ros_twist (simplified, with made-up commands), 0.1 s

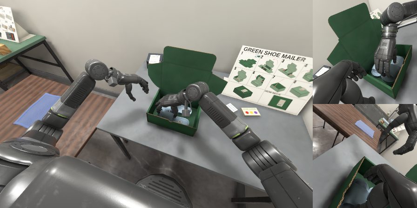R 435 109 74, 0 2 -100, -1 100 2, 71, tips 15 4 125, 21 89 126, 4 90 126, -13 90 122, -27 93 108. L 431 252 168, -3 -29 -96, -83 54 -14, 57, tips 15 -11 124, 21 -83 125, 4 -83 125, -13 -83 122, -28 -85 109. Base. Head 20 51. Camera 74 29 625, 57 22 -79, 35 -94 -1

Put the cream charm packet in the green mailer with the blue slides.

right_twist: {linear: {x: 0.005, y: -0.013, z: 0.180}, angular: {x: -0.01, y: -0.01, z: -0.09}}
right_gripper: {position: 0.071}
right_thumb: {thumb_x: 0.000, thumb_y: 0.000, thumb_z: 0.000}
right_index: {index_x: 0.000, index_y: 0.000, index_z: 0.000}
right_middle: {middle_x: 0.000, middle_y: 0.000, middle_z: 0.000}
right_ring: {ring_x: 0.000, ring_y: 0.000, ring_z: 0.000}
right_little: {little_x: 0.000, little_y: 0.000, little_z: 0.000}
left_twist: {linear: {x: 0.000, y: 0.000, z: 0.000}, angular: {x: 0.00, y: 0.00, z: 0.00}}
left_gripper: {position: 0.057}
left_thumb: {thumb_x: 0.000, thumb_y: 0.000, thumb_z: 0.000}
left_index: {index_x: 0.000, index_y: 0.000, index_z: 0.000}
left_middle: {middle_x: 0.000, middle_y: 0.000, middle_z: 0.000}
left_ring: {ring_x: 0.000, ring_y: 0.000, ring_z: 0.000}
left_little: {little_x: 0.000, little_y: 0.000, little_z: 0.000}
cmd_vel: {linear: {x: 0.000, y: 0.000}, angular: {z: 0.00}}
head: {pan: 0.00, tilt: 0.00}
